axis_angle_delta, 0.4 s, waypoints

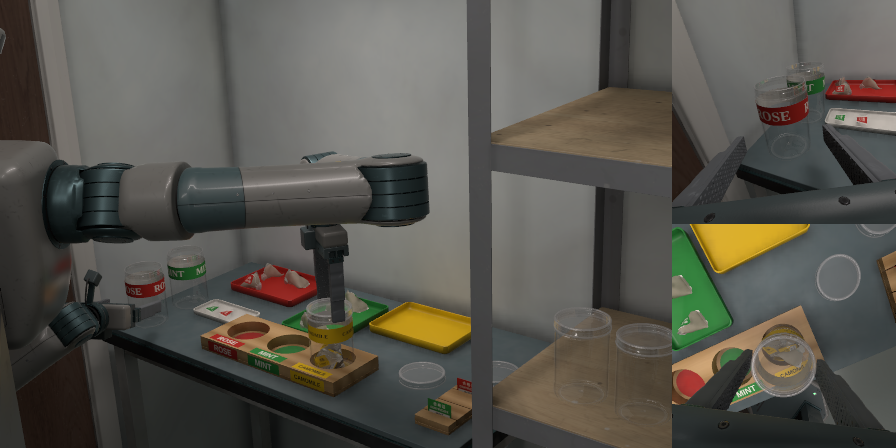R 362 -524 152, 0 0 -100, -92 -39 0, 87. L 529 -70 81, 96 -10 -27, -10 -100 1, 106. Base. Camera -1295 -773 871, 94 13 -32, 12 -99 -6

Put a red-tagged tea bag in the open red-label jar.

right position: 0.1 0.0 0.8; rotation: 0.70 0.71 0.08 0.1; gripper: 9.9
left position: 5.2 -0.6 -0.7
base: 0.0 0.0 0.0
